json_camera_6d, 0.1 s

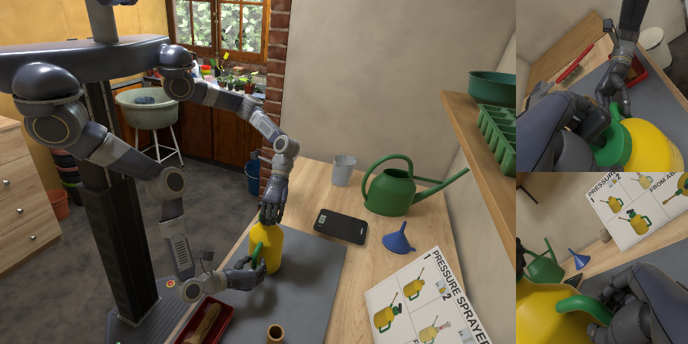R -6 291 934, 40 -26 88, 91 26 -34, 18, tips 15 30 124, 21 64 125, 4 63 125, -13 64 121, -28 66 109. L 36 145 953, -4 85 52, 31 -48 82, 56, tips 17 -13 124, 20 -84 125, 3 -83 125, -13 -76 121, -28 -78 109. Base. Camera 855, 5 -86 -51
{"right": {"position": [-0.006, 0.291, 0.934], "rotation": [0.139, -0.931, -0.339, 0.906, 0.257, -0.335], "gripper": 0.018, "thumb": [0.015, 0.030, 0.124], "index": [0.021, 0.064, 0.125], "middle": [0.004, 0.063, 0.125], "ring": [-0.013, 0.064, 0.121], "little": [-0.028, 0.066, 0.109]}, "left": {"position": [0.036, 0.145, 0.953], "rotation": [-0.949, -0.198, 0.246, 0.313, -0.483, 0.818], "gripper": 0.056, "thumb": [0.017, -0.013, 0.124], "index": [0.020, -0.084, 0.125], "middle": [0.003, -0.083, 0.125], "ring": [-0.013, -0.076, 0.121], "little": [-0.028, -0.078, 0.109]}, "base": [0.000, 0.000, 0.000]}

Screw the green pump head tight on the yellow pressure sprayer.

{"right": {"position": [-0.005, 0.291, 0.934], "rotation": [0.140, -0.930, -0.339, 0.906, 0.258, -0.335], "gripper": 0.018, "thumb": [0.015, 0.030, 0.124], "index": [0.021, 0.064, 0.125], "middle": [0.004, 0.063, 0.125], "ring": [-0.013, 0.064, 0.121], "little": [-0.028, 0.066, 0.109]}, "left": {"position": [0.035, 0.149, 0.956], "rotation": [-0.694, -0.399, 0.600, 0.719, -0.343, 0.604], "gripper": 0.040, "thumb": [0.019, -0.048, 0.115], "index": [0.020, -0.060, 0.122], "middle": [0.004, -0.072, 0.123], "ring": [-0.013, -0.076, 0.121], "little": [-0.028, -0.078, 0.109]}, "base": [0.000, 0.000, 0.000]}
